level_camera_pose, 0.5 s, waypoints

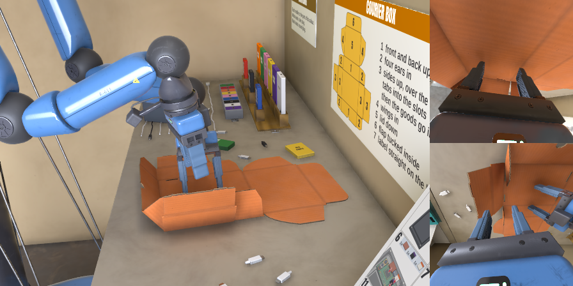R -62 404 828, 14 99 9, -37 -3 93, 45. L -61 523 961, 8 86 -51, 99 0 17, 70. Base. Camera 557, -2 40 92, 100 6 0
R484601457514599509463497593045 L485631490508586449599500517070 B500500500

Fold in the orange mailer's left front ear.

R481613475504595529404496526077 L465616505525594476579495561048 B500500501
